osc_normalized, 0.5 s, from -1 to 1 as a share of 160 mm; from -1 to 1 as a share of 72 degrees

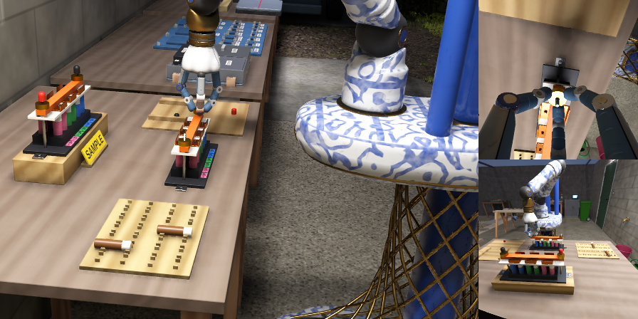R 455 20 102, 1 -1 -100, -94 35 -1, 19, tips 0 -18 146, 14 9 146, -15 9 146. Base. Camera 264 1389 557, 6 -92 -39, -99 -9 5

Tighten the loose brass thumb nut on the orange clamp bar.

[0.001, -0.005, 0.017, -0.005, 0.003, 0.092, 0.65, 0.000, -0.105, 0.045, 0.119, 0.078, 0.067, -0.106, 0.081, 0.065, 0.000, 0.000, 0.000]
